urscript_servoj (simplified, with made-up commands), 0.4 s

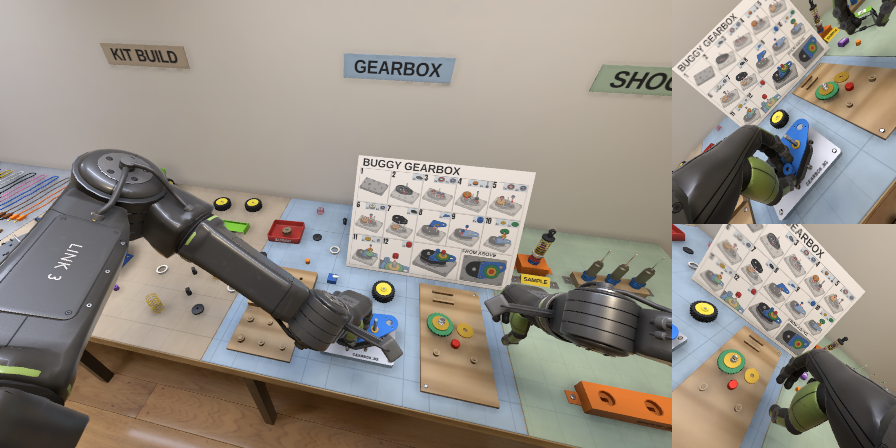R joints 93 61 -113 124 42 -61 79, 456 -233 114, -1 -1 -100, 100 0 -1, 30, tips 15 25 124, 24 69 126, 6 69 125, -10 40 66, -21 39 59. L joints 95 24 -126 121 -147 62 -74, 411 42 66, -1 -1 -100, -96 27 0, 12, tips 15 -34 124, 24 -63 126, 5 -59 125, -10 -43 56, -22 -41 51. Torso joints 442. Base. Camera 106 18 620, 74 16 -65, 21 -98 0
right: servoj([1.6277, 1.0647, -1.9710, 2.1567, 0.7312, -1.0616, 1.3862])
right: rq_move(176)
right: set_thumb([0.015, 0.025, 0.124])
right: set_index([0.024, 0.069, 0.126])
right: set_middle([0.006, 0.069, 0.125])
right: set_ring([-0.010, 0.040, 0.066])
right: set_little([-0.021, 0.039, 0.059])
left: servoj([1.6623, 0.4265, -2.1912, 2.1201, -2.5682, 1.0790, -1.2903])
left: rq_move(222)
left: set_thumb([0.015, -0.034, 0.124])
left: set_index([0.024, -0.063, 0.126])
left: set_middle([0.005, -0.059, 0.125])
left: set_ring([-0.010, -0.043, 0.056])
left: set_little([-0.022, -0.041, 0.051])
set_torso([0.442])
set_base([0.000, 0.000, 0.0000])

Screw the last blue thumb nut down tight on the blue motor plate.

right: rq_move(175)
right: set_thumb([0.016, 0.024, 0.124])
right: set_middle([0.007, 0.069, 0.126])
right: set_ring([-0.010, 0.040, 0.065])
left: servoj([1.5342, 0.2528, -2.0204, 1.9946, -2.3081, 1.5794, -0.8232])
left: rq_move(188)
left: set_thumb([0.015, -0.027, 0.124])
left: set_index([0.024, -0.067, 0.125])
left: set_middle([0.006, -0.068, 0.125])
left: set_ring([-0.010, -0.041, 0.063])
left: set_little([-0.021, -0.040, 0.057])
set_base([0.000, 0.000, 0.0003])
